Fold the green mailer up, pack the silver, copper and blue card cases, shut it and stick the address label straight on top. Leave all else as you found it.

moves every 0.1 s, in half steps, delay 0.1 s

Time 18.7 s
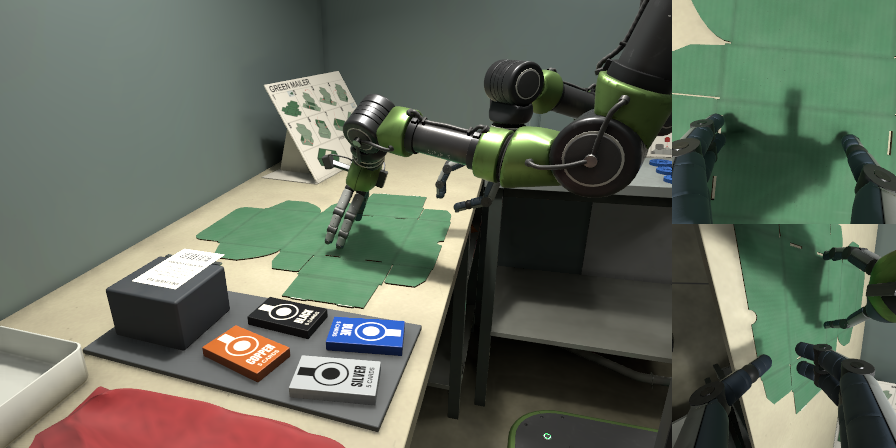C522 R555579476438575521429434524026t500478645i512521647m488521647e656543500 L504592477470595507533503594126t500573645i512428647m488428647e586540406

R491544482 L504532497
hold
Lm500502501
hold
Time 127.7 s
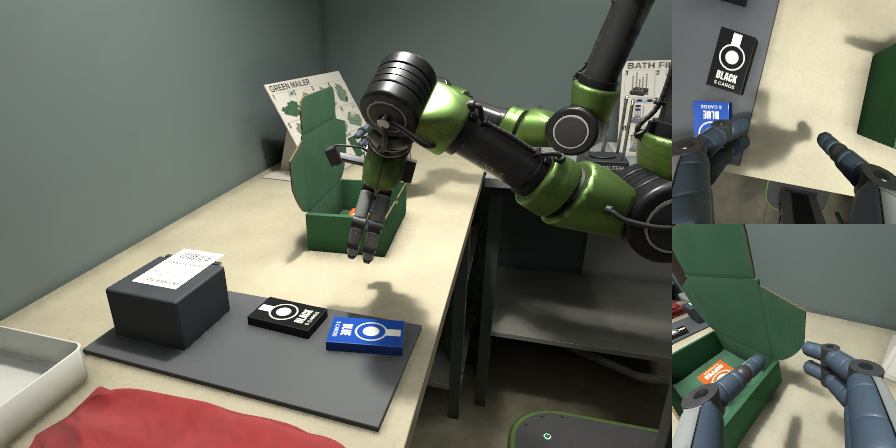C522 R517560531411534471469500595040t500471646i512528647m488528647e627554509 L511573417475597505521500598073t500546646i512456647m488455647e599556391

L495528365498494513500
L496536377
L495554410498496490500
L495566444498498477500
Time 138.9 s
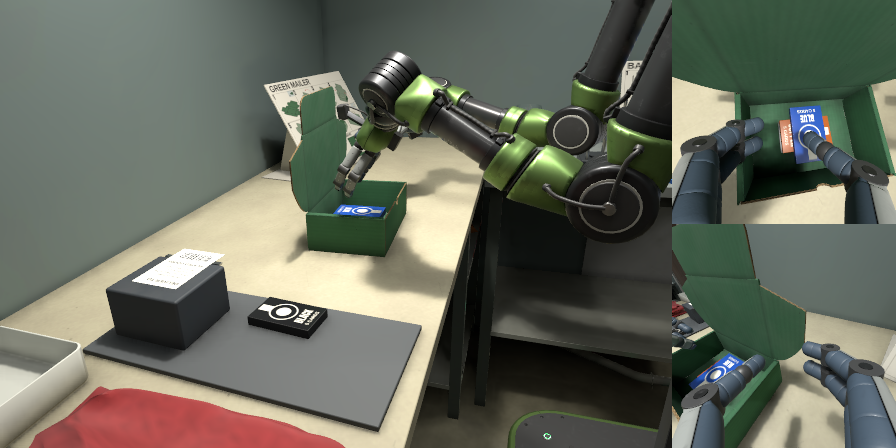C522 R517560531411534471469500595040t500471646i512528647m488528647e627554509 L506567474457585531548493587041t500529645i512471646m488470646e591554400

L469484437527526539500t500496500i500503500m500503500
L467484436527526539500t500501501i500500501m500500501
L467484438527526539500
L467486438527524539500t500502500i500499500m500499500
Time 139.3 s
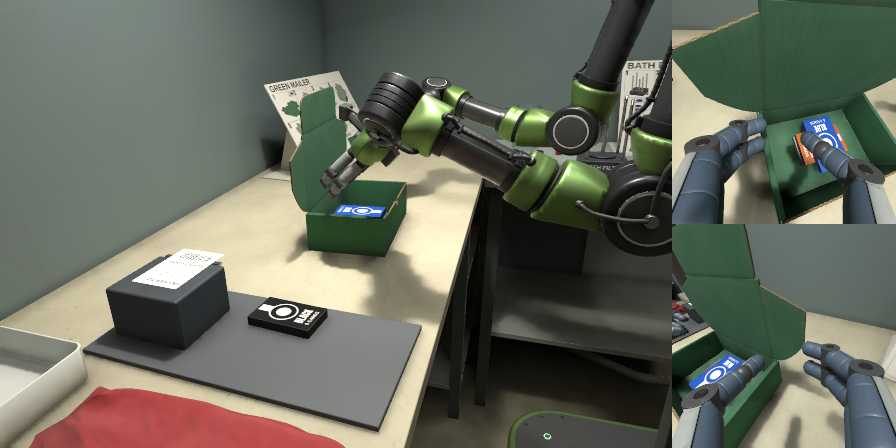C522 R517560531411534471469500595040t500471646i512528647m488528647e627554509 L501564465446569549561492579036t500527645i512473646m488473647e597555394

L466486440527524539500
L466486440527524539500
R497498501499498502500 L458486445527524539500
R473500509497494505500 L444490465526524533500
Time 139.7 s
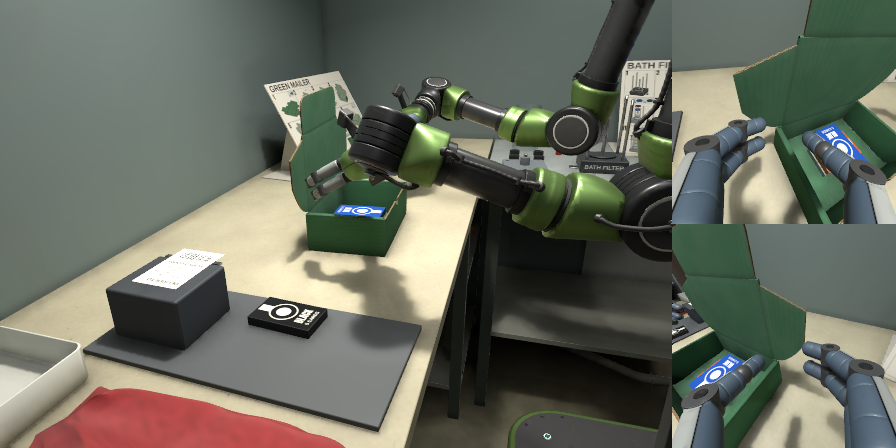C522 R517560531411534471469500595040t500471646i512528647m488528647e627553509 L496562456442549565573495569039t500529645i512472647m488472647e598556392

R447502516496488512500 L432496488525524526500
R435504505495486513500 L435500518520520519500
R435504487495488513500 L450502542514516512500
R449502458 L480500562
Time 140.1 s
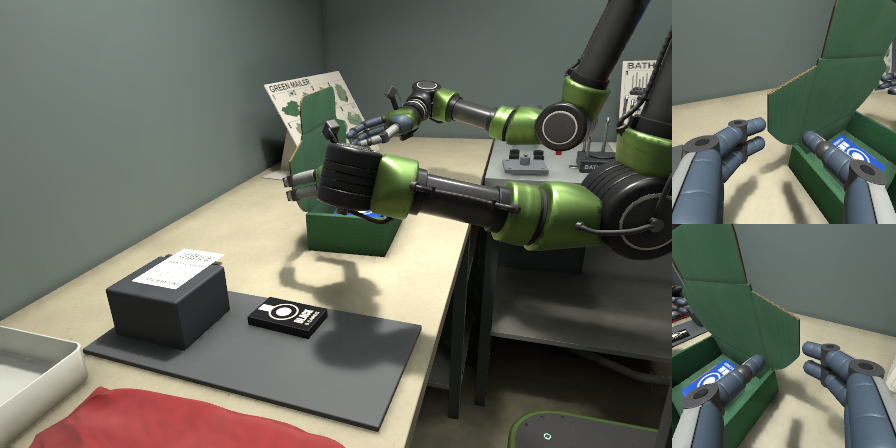C522 R511561532411530466465500593040t500471646i512528647m488528647e621551513 L487561452445530578581499558039t500529645i512472646m488472647e589554392

R465498442 L504498567
R482496448 L516496553
L513498531
hold
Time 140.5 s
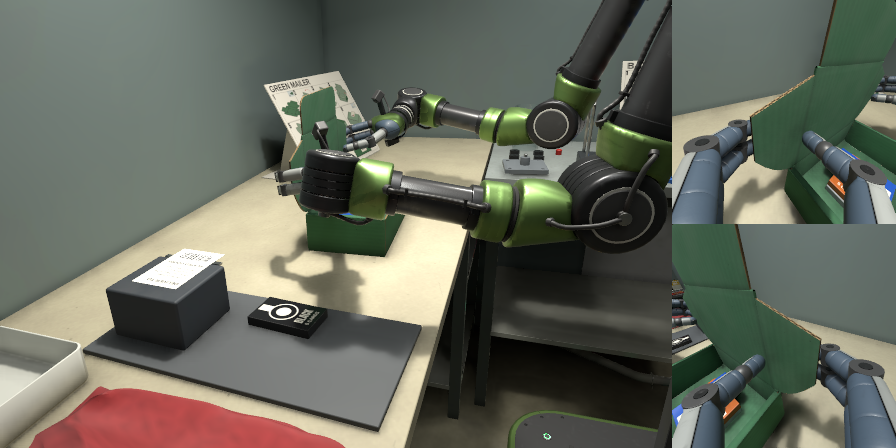C522 R504561525411526463462500592040t500471646i512528647m488528647e618551513 L484561462447526581584500555039t500529645i512472646m488472647e584553394

hold
Rm500499500
hold
hold
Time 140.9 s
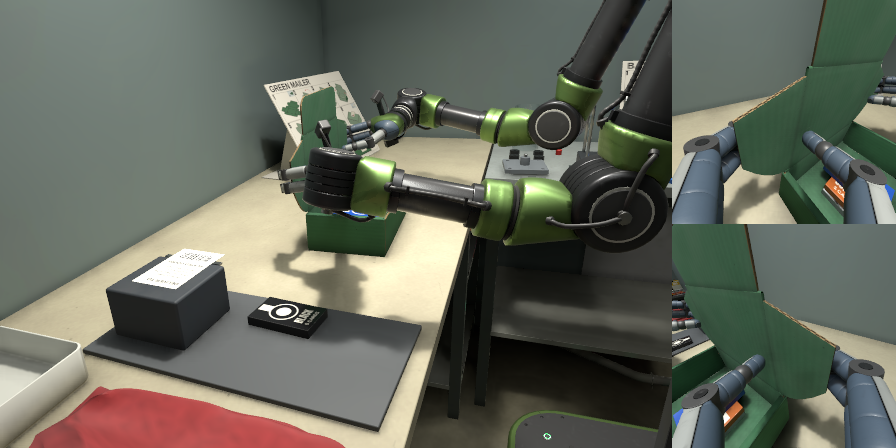C522 R503561524411526463462500592040t500471646i512528647m488528647e618551512 L485561464447526581583500555039t500529645i512472646m488472647e585553394

hold
hold
L503498499
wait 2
R505500494499510502500t500505500i500496500m500495500 L508498502501490503500t500496500i500504500m500504500
R508500488500522504500t500506500i500495500 L514498503503478504500t500495500i500505500m500505500
R513500484499532506500t500506500i500495500m500499500 L520498506504468505500m500501500
R515498483499536506500t500506500i500495500m500501500 L522498505504462505500t500495500i500505500m500499500
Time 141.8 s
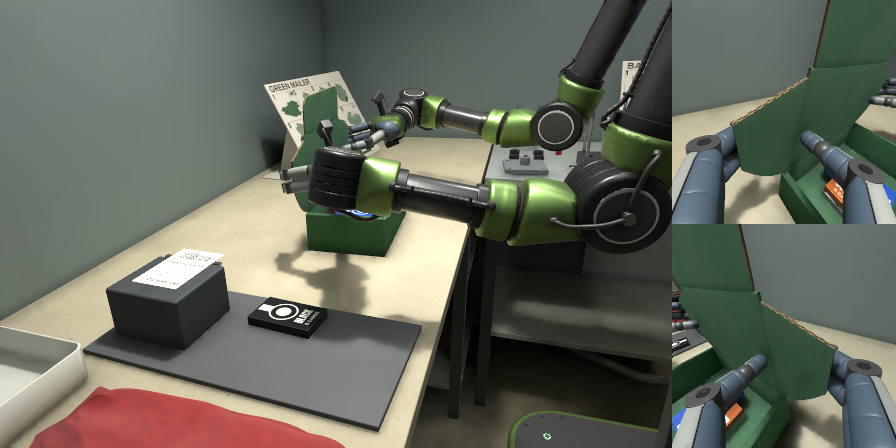C522 R503561523409525467465500594034t500474646i512525647m488526647e620552510 L485561464444526578581500558034t500526645i512475646m488474647e587554394

R515498483499538506500t500506500i500495500 L522498505506462505500t500495500i500505500
R514498482499538506500t500503499i500498499m500497499 L521498504506460505500t500498500i500499500
R511498483499538506500t500508497i500494498m500491498 L520498506504462505500t500496498i500504499m500506499
R506498483499538506500t500512495i500490497m500487497 L516498508503462504500t500491496i500509497m500511497
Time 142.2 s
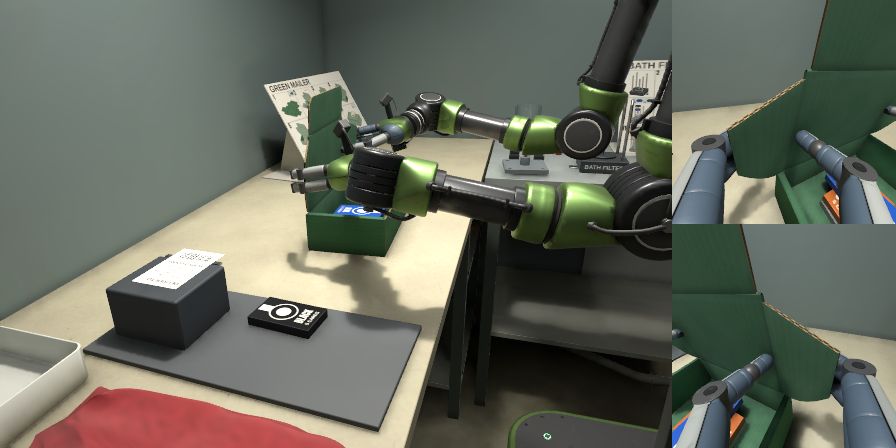C522 R505561521404523485484500599027t500480646i512522647m488527647e630555503 L488561465428522566568500573029t500521645i512477647m488472647e599556393

R506498483500538504500t500513495i500489497m500487497 L513498509503464504500t500486494i500513496m500514496
R504498484500538504500t500511495i500490497m500488497 L512500511503464504500t500490496m500511497
R504500484500536504500t500507497i500492498m500491498 L512500511503464504500t500492498i500508498m500509498
R502500483500536504500t500505499m500492498 L512500511501464503500i500506499m500507499
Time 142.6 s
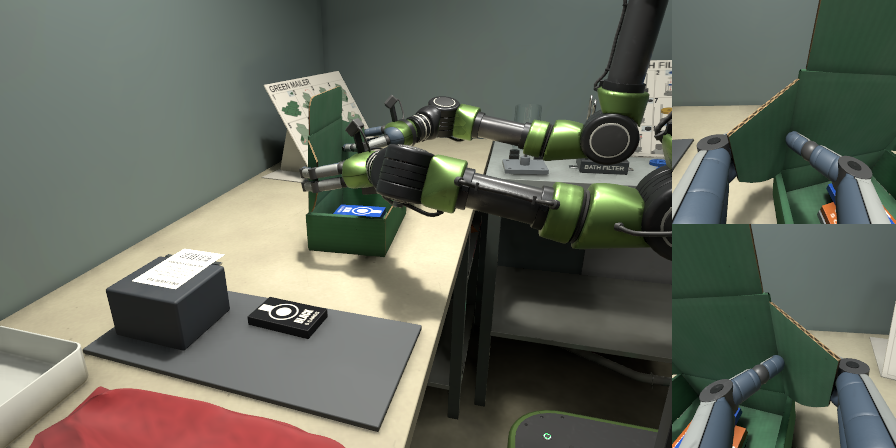C522 R506561520402520504504500600004t500493640i512512643m488516644e639556497 L489561465416520551552500585007t500509640i512487643m488483644e607556391

R502500483501536503500i500494499 L512500511501464503500t500496499
R502500483501534503500i500493498m500492498 L512500513503466504500t500496500i500507499m500507499
R504500479501528503500i500492498m500491498 L514500516501472503500m500508498
R503500477501522503500t500503499i500491497m500490497 L516498517501478503500i500509498m500509498
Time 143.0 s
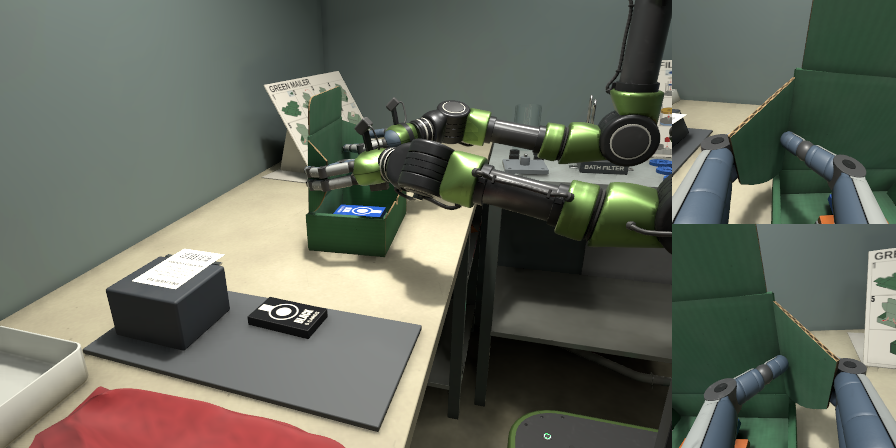C522 R506561518405519523524500597000t500496640i512512644m488515645e645556494 L490561466408519534535500594001t500505640i512488644m488485644e611556389

R503500472499516502500i500490497 L517498520500484500500t500497499i500511496m500510497
R504500471499512502500t500503500i500489496m500490497 L521500520501486503500t500497499i500512496m500511497
R520510470503508508500 L534510513503492508500t500497499i500513495
R537522472506504514500i500487495 L547522504505496516500
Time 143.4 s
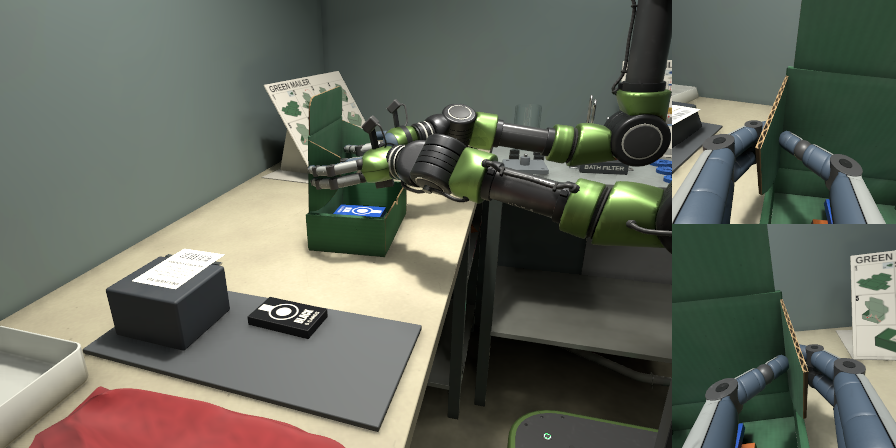C522 R507561516408517534534500594000t500497640i512512645m488513645e648556494 L492561468404518523524500597000t500503640i512488645m488487645e611556388

R547532474507502517500t500504498m500492497 L554532496506500519500i500514494m500508497
R546538476509500518500 L551538492506502519500i500515494
R542542479507498517500m500493497 L545540491504502518500m500507497
R533544483507498517500i500485494 L537544494503502517500i500517493
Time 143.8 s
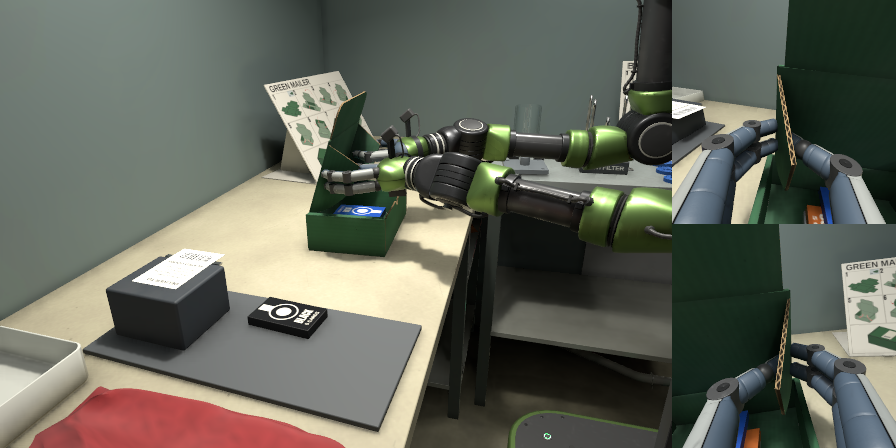C522 R512564513407509537537500593000t500496642i512514646m488512645e655555492 L499564468403508522522499598000t500504641i512486646m488488645e616555384

R528544485506498514500m500494498 L531544496501500516500t500495498m500506498
R524544488506498514500m500495498 L527544496502500514500m500505498
R515530492 L516530495
R504508502502498501500 L501508494499500502500
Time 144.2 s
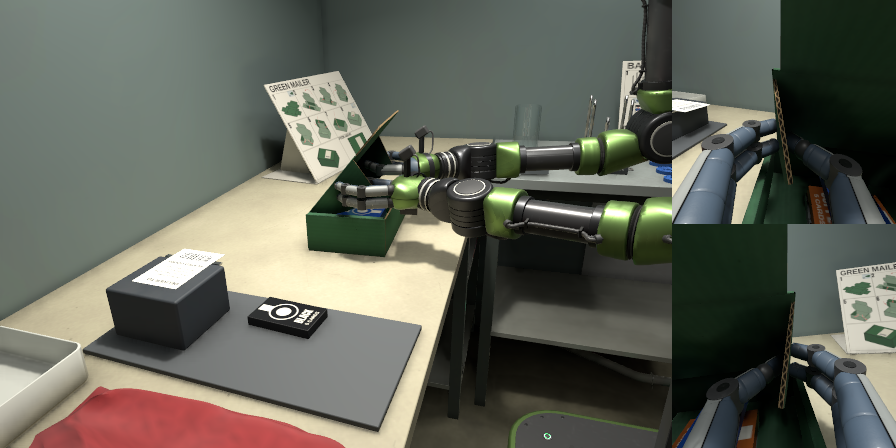C522 R518570511407499537537500593000t500496642i512514646m488511645e659555492 L504570466402499522522500598000t500504642i512486646m488489645e618555381

R497492505500500496500 L493492496499500497500m500504499
hold
Rt500506497i500484493m500494498
R498498499 Lt500495497i500514494
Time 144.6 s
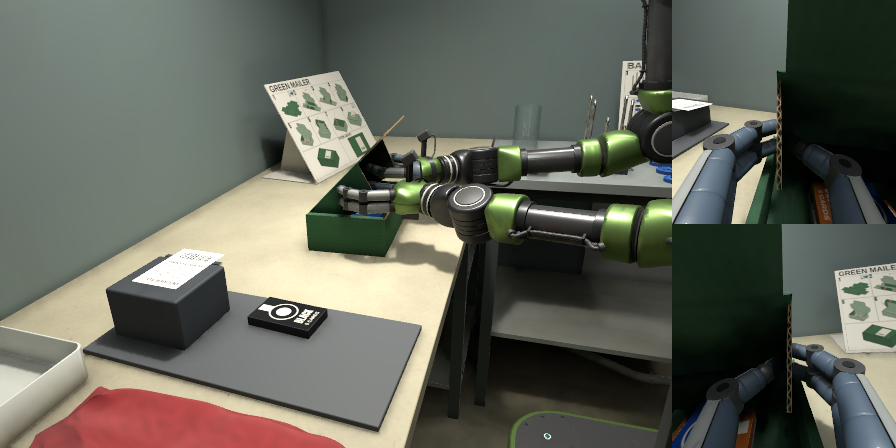C522 R518570512407499537537500593000t500496642i512512646m488511645e660555492 L504570465402498522522500598000t500504642i512488646m488489645e619555381

Ri500485494 L499500502
R499500497500498500500m500495499
Lt500494497i500515493m500506498
hold
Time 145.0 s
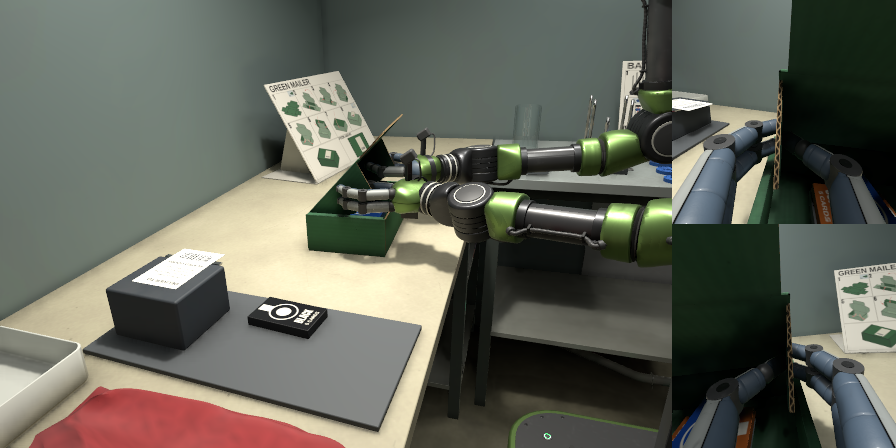C522 R518570512407499537537500593000t500496642i512512646m488511645e660555492 L504570465402499522522500598000t500504641i512488646m488489645e619555381

Lt500494498i500515494m500505499
Lt500497499i500507497m500502499
L500500500t500501500i500499500m500499500
Ri500485493 L498500499t500502500i500498500m500498500
Lt500503500i500498500m500498500
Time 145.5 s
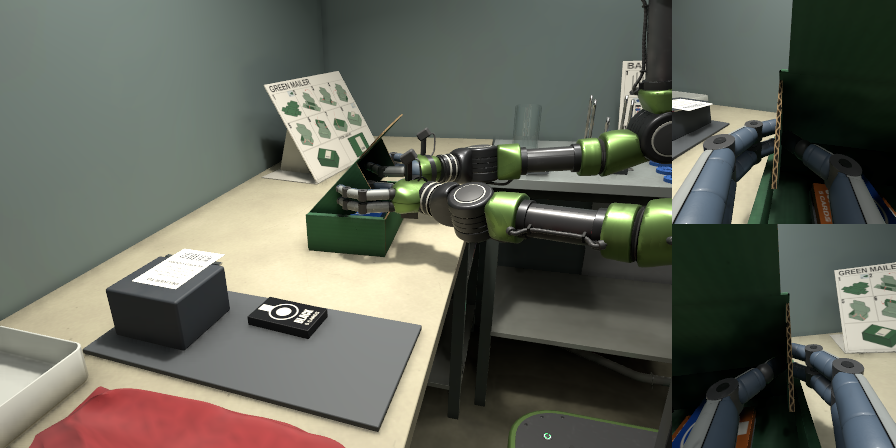C522 R518570512407499537537500593000t500496642i512512646m488511645e660555492 L504570465402499522522500598000t500504642i512487646m488488645e619555381

L516498490t500504500i500497500m500497500
Rt500507497m500494498 L548498477t500512502i500491500m500491500
L577494463499508497500t500521503i500483500m500481500
L593492453497516492500t500520503i500486501m500484501
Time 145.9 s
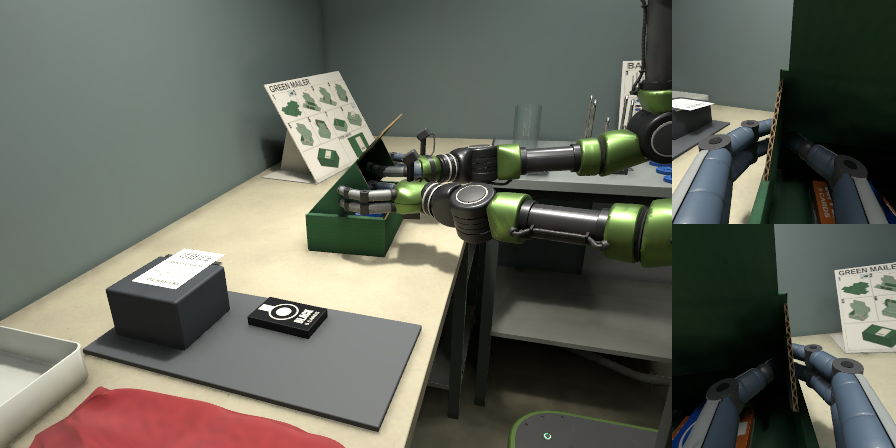C522 R518570512407499536536500593000t500496642i512511645m488511645e660555492 L506570464402499522522500598010t500510642i512483646m488483645e621555379

L594486452493528487500t500514502m500492501
L586486454489534483500t500507501i500497500
L574482466478534486500
L559478481468528493500t500502500
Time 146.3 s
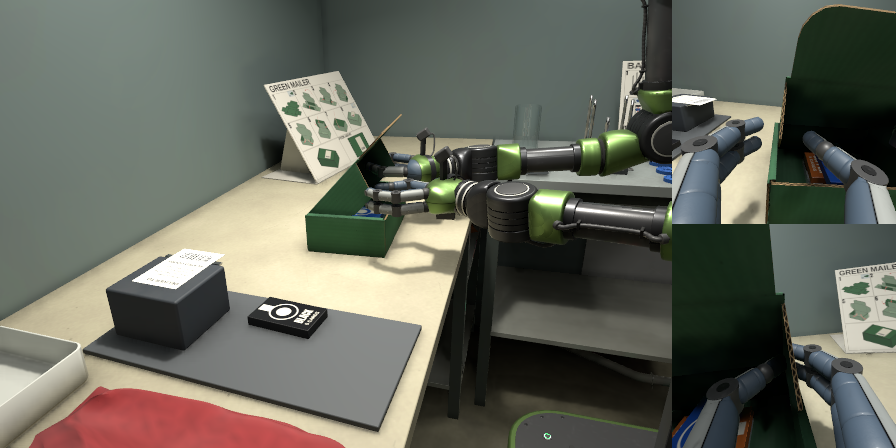C522 R518570512407499536536500593000t500496642i512510645m488511645e659555492 L520568458406504533533501594044t500530645i512469647m488469646e634550370

L545474496459520501500
L533470506453514508500
L526466511451508513500
L521464515452506516500
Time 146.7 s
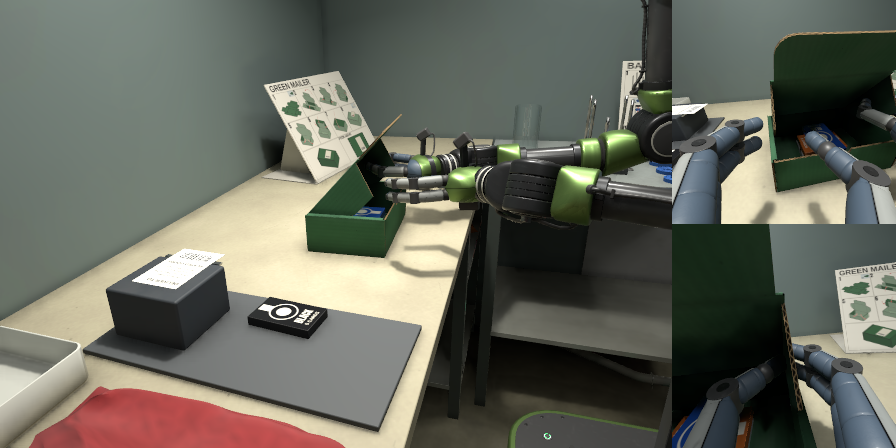C522 R518570512407499536536500593000t500496642i512510645m488511645e659555492 L528565456411514544546517587046t500532645i512469646m488469647e640547368

L519462516451504517500
L519462516451504517500
L519462516451504517500
L519460516452504518500
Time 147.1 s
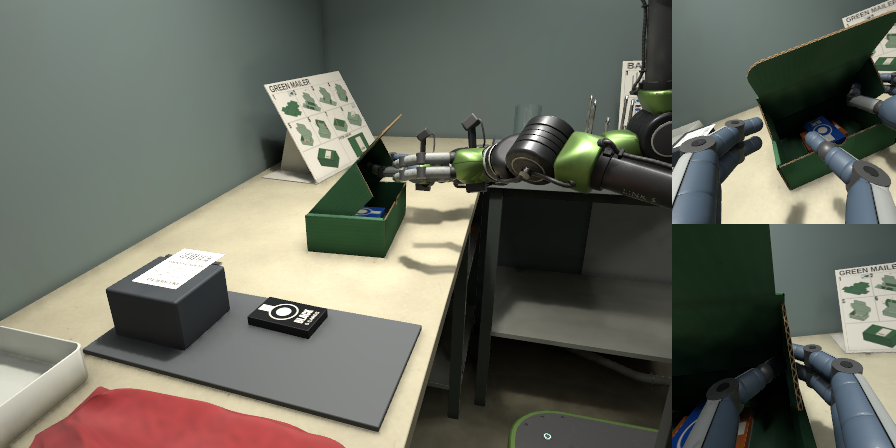C522 R518570512407499536536500593000t500496642i512510645m488511645e659555492 L532559459412519543546543577046t500532645i512469646m488469647e637548364

L518460518452504518500
L515460519453504517500
L514462521452504516500
L512462524452504516500
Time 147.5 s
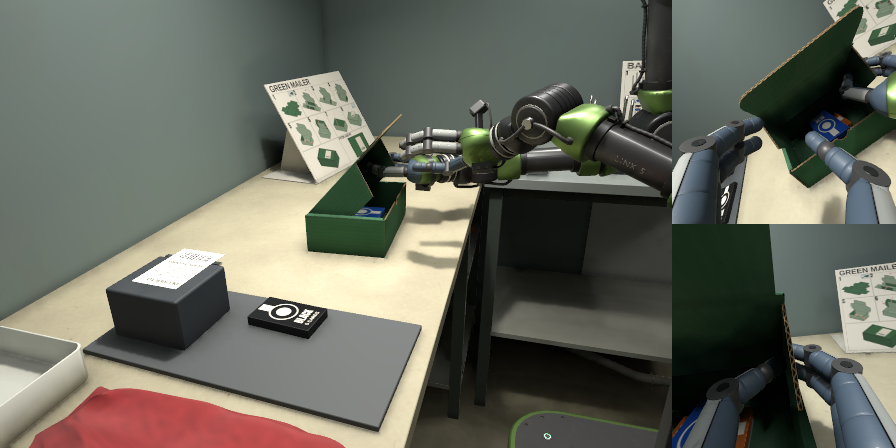C522 R518570512407499536536500593000t500496642i512510645m488511645e659555492 L535554462411521540543566562046t500532645i512469646m488469647e629550364

L509462527451504517500
L505462530452504518500
L501462534452504518500
L499462538453504517500
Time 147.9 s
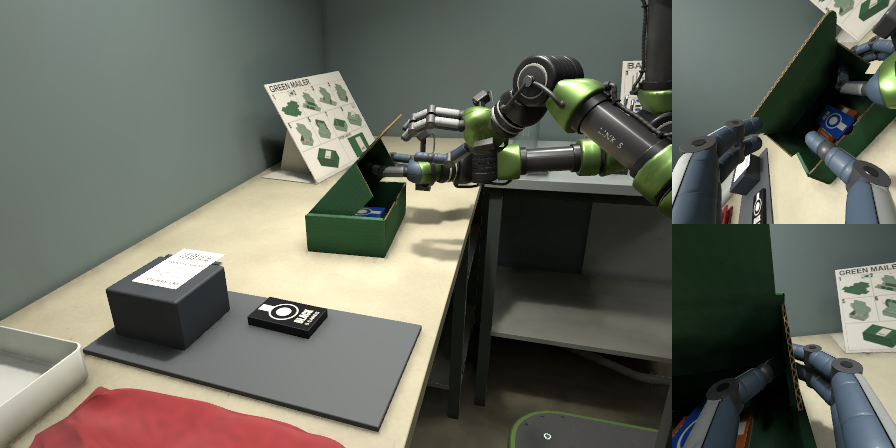C522 R518570512407499536536500593000t500496642i512510645m488511645e659555492 L536548467410524536538583541046t500532645i512469646m488469647e619553370

L494464542452504516500
L491464545452504516500
L488464546452504516500
L487462547452504516500
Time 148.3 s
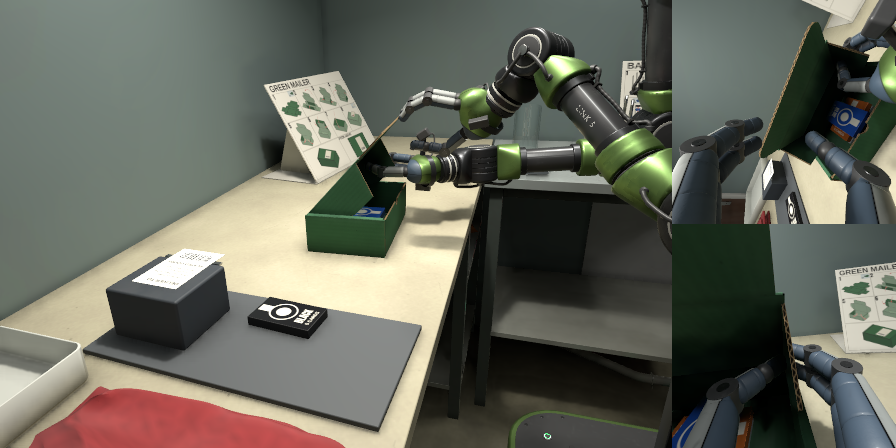C522 R518570512407499536536500593000t500496642i512510645m488511645e659555492 L535543473409525532531594517046t500532645i512469646m488469647e611556384

L492470538461504514500
L494480524
hold
hold
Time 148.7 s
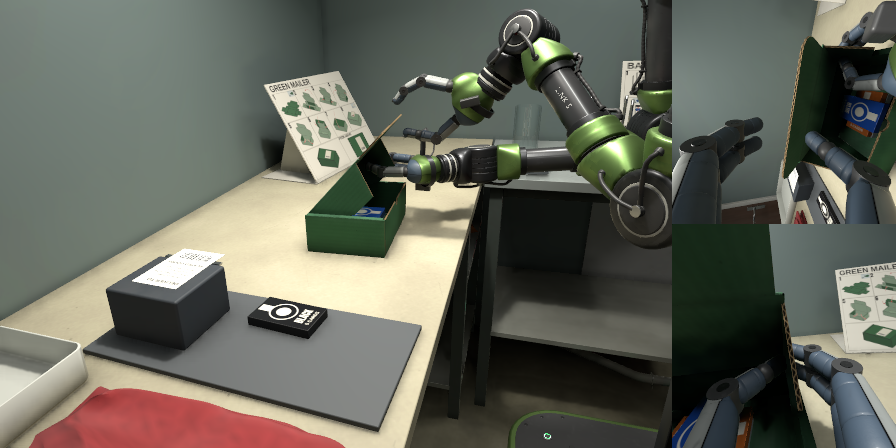C522 R518570512407499536536500593000t500496642i512510645m488511645e659555492 L533538479407525529524597495046t500532645i512469646m488469647e605556398

hold
hold
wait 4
L487514500499500502500t500495500i500505500m500505500
L470528501500500504500
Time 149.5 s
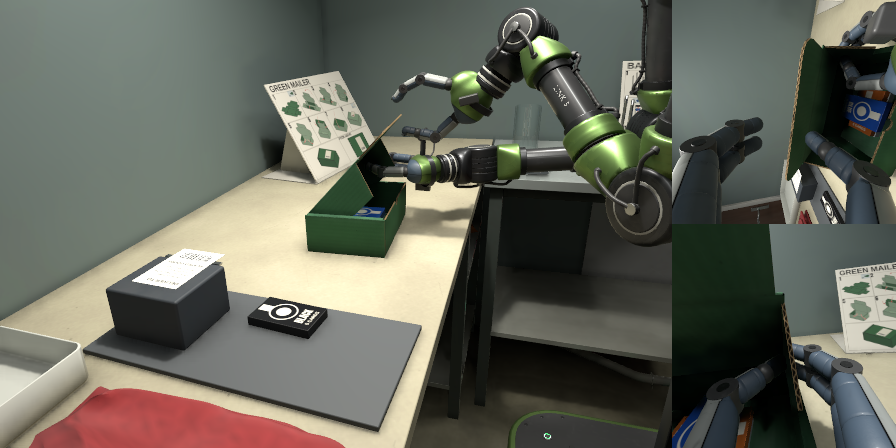C522 R518570512407499536536500593000t500496642i512510645m488511645e659555492 L533537480407525528524597493046t500532645i512469646m488469647e605556399

L458542503501500507500t500495500i500505500m500505500
Rt500507497i500485493m500495498 L455544504503500508500t500495500i500505500m500505500
L468534502t500495500i500505500m500505500
Lt500495500i500505500m500505500
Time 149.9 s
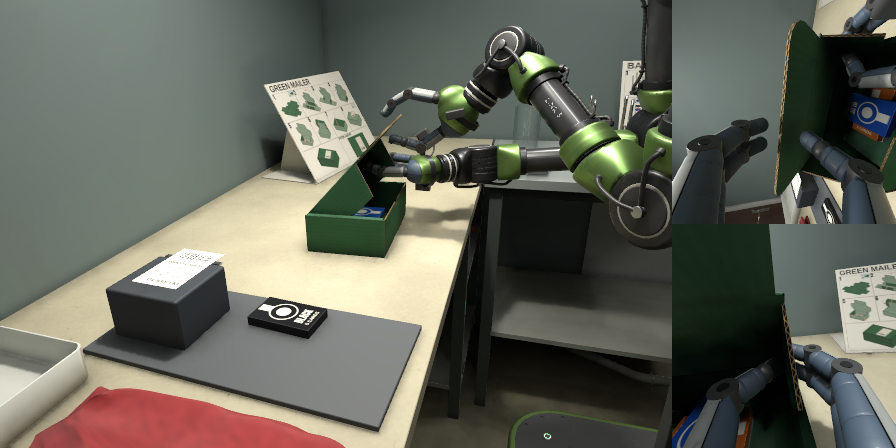C522 R518570512407499536536500593000t500496642i512510645m488511645e659555492 L526543480407521528520598494032t500525645i512476646m488476646e605556397

L496508498t500495500i500505500m500505500
Lt500495500i500504500m500505500
L504502497t500495500i500504500m500505500
Lt500495500i500504500m500505500
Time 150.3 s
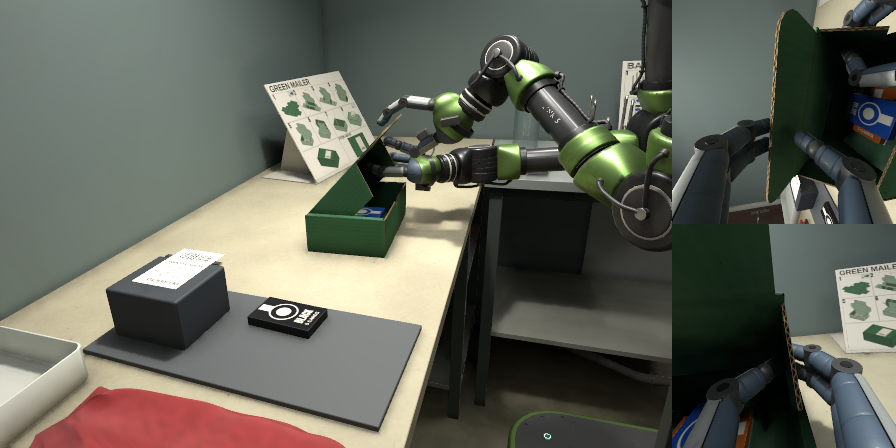C522 R518570512407499536536500593000t500496642i512510645m488511645e659555492 L525545480406521528520598494021t500519645i512481646m488481647e605556396

Lt500495500i500504500m500505500
Lt500495500i500504500m500505500
L501500498t500495500i500505500m500505500
Lt500495500i500505500m500505500
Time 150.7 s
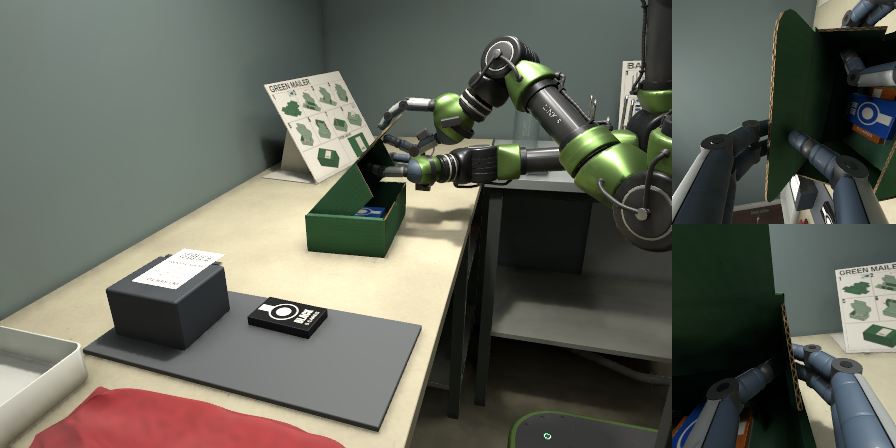C522 R518570512407499536536500593000t500496642i512510645m488511645e659555492 L525545480406521528520598494010t500513645i512486646m488487647e606556395

Lt500495500i500505500m500505500
Lt500495500i500505500m500500499
Lt500498499i500502499m500503499
Lt500492496i500507497m500508497
Rt500505498i500489495m500496499 Lt500486492i500512494m500514494
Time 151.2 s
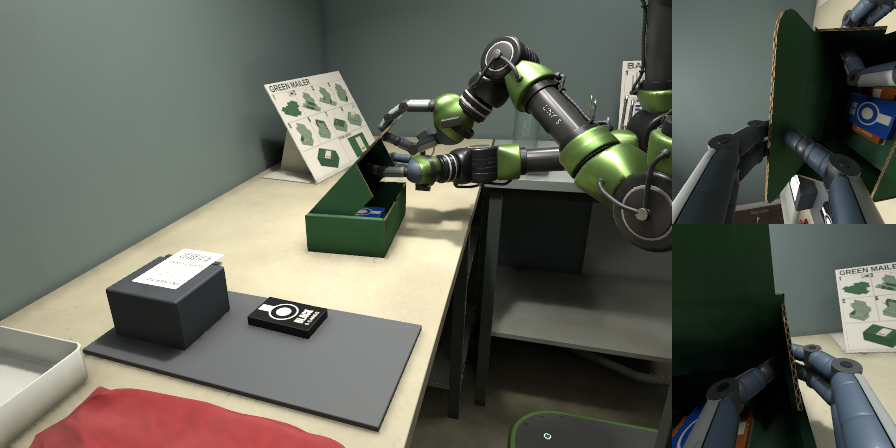C522 R518570512407499536536500593000t500496642i512510645m488511645e659555492 L525546480406521528520598494003t500509646i512489647m488489647e606556395

Rt500502499i500496498m500499499 Lt500485492i500513494m500514494
Rt500499500i500501500m500501500 Lt500485492
Rt500498500i500502500m500502500 L504498497t500486493
Rt500496500i500503500m500503500
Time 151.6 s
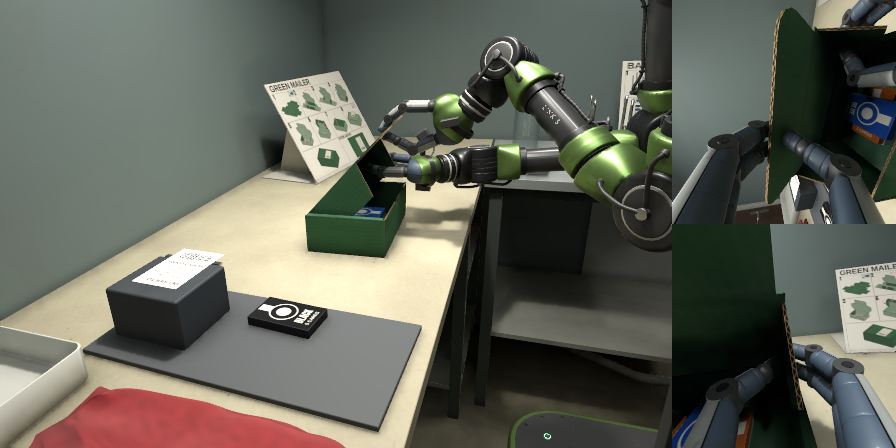C522 R518570512407499536536500593001t500495642i512512646m488513645e659555492 L525546480406521528520598494000t500507644i512491646m488491646e605556395

Rt500496500i500503500m500504500
Rt500484502i500512500m500512500
Rt500475503i500520501m500520501
Rt500470503i500526501m500526501
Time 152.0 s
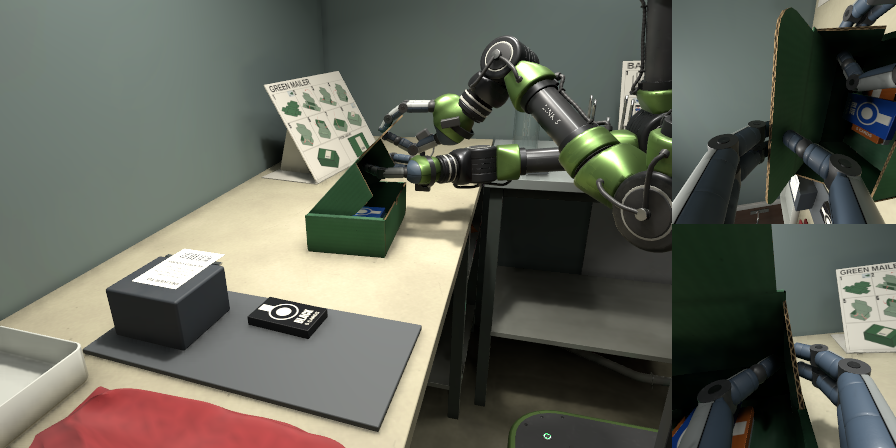C522 R518570512407499536536500593019t500484643i512520646m488521646e659555492 L525546480406521528520598494000t500507644i512491646m488491646e606556395

Rt500469502i500528501m500528501
Rt500471500i500529500m500529500
Rt500478499
Rm500510499
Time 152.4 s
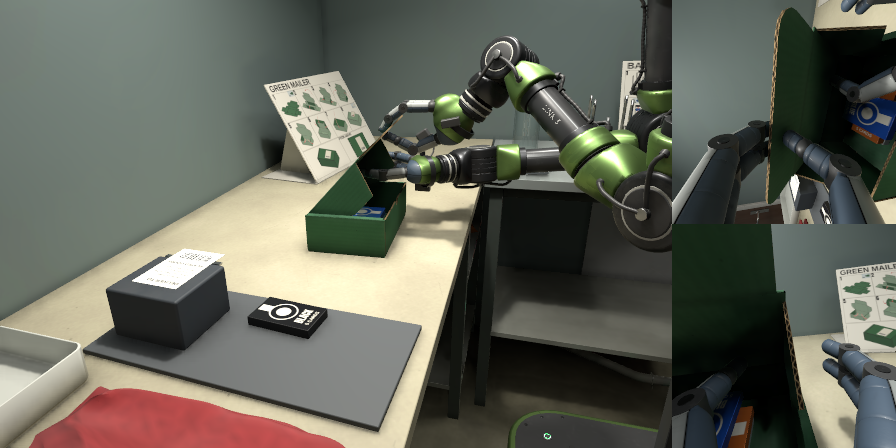C522 R518570512407499536536500593090t500447646i512553648m488555647e659555492 L525546480406521528520598494000t500507644i512491646m488491646e606556395

hold
Rm500501500
Ri500501500
R506498496
R534496490
R569494484499500497500
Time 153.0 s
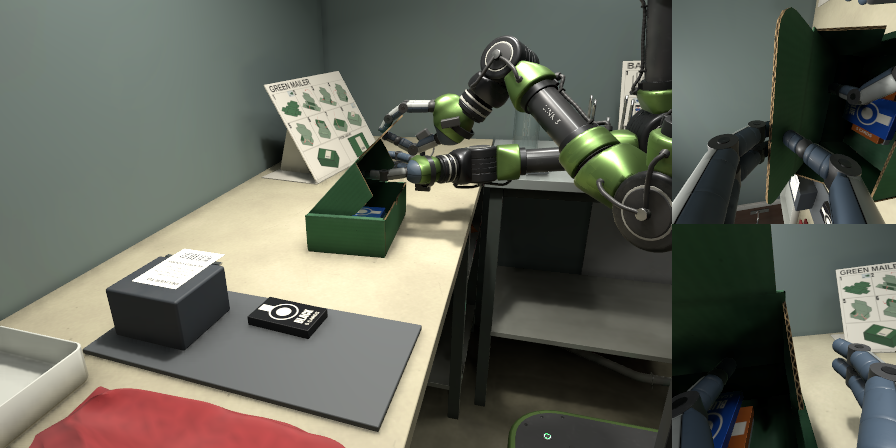C522 R518570512407499536536500593105t500438645i512560647m488561647e659555492 L525546480406521528520598494000t500507644i512491646m488491646e606556395

R599492479497494489500
R611488480494488481500
R600484493490482472500
R578480506487478464500
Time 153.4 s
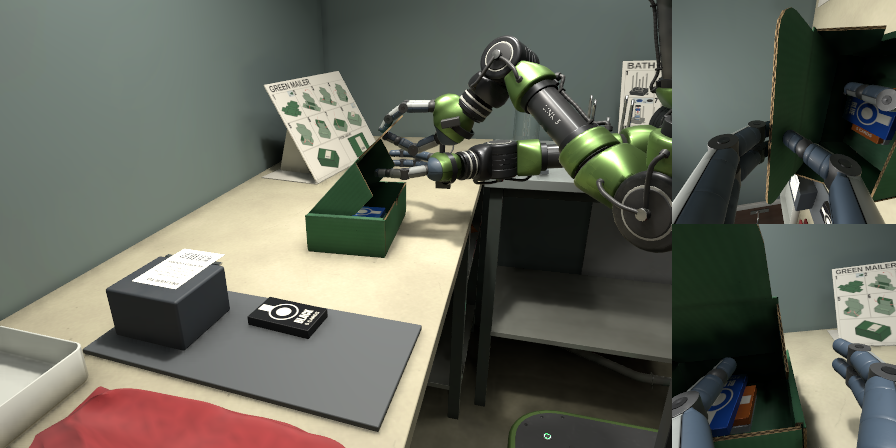C522 R530570509406504534534500594105t500438645i512560647m488561647e671552488 L525546480406521528520598494000t500507644i512491646m488491646e606556395

R546478528485476459500
R519478546483476455500
R499478563483476455500
R490478571482476452500
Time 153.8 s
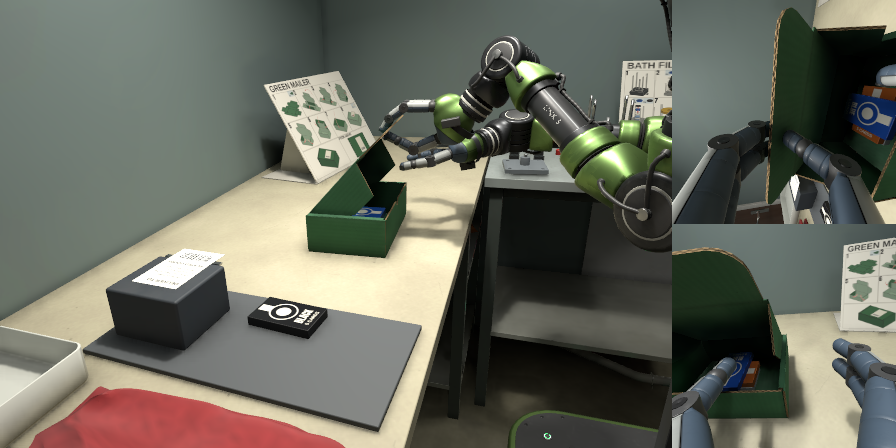C522 R539566512405524520521501598105t500438645i512561647m488561647e673550480 L525546480406521528520598494000t500507644i512491646m488491646e606556395

R485476573483476453500
R482474574483476453500
R472474569484472456500
R457472561485470459500
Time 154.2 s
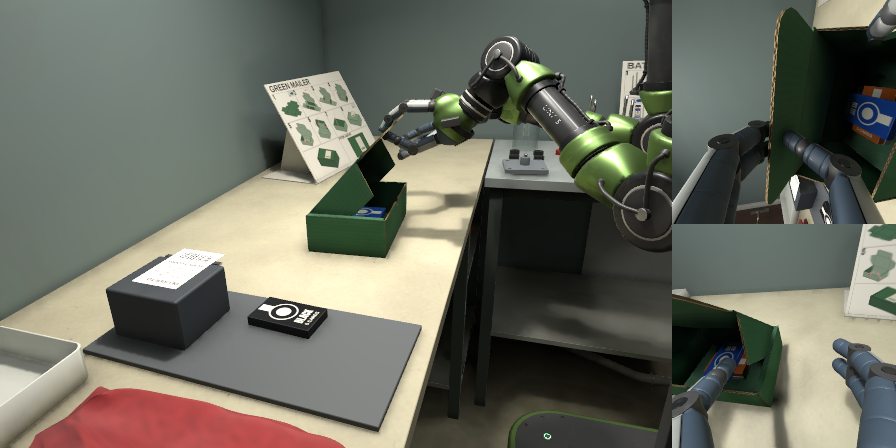C522 R537564523412548505509507599105t500438645i512561647m488561647e655555486 L525546480406521528520598494000t500507644i512491646m488491646e606556395

R429472542489464465500
R401472523493460474500
R376474502496456482500 Lt500487494i500513494m500514494
R364478484497456487500
